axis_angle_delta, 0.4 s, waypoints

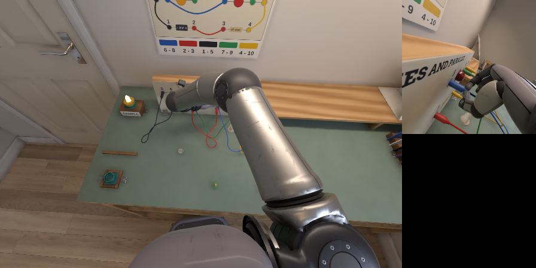R 569 -149 136, 38 -47 -80, -20 -88 43, 0, tips 13 30 90, 16 43 92, 6 37 53, -8 36 47. Base. Head -8 60. Camera 112 -9 683, 50 -7 -86, -14 -99 0

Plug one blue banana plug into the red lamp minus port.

position: -0.2 0.2 0.0; rotation: 0.00 -0.20 -0.98 0.5; gripper: 0.0; thumb: 0.2 0.8 -0.4; index: 0.2 -0.8 -0.5; middle: 0.0 0.0 0.0; ring: 0.0 0.0 0.1
base: 0.0 0.0 0.0
head: -0.1 0.0
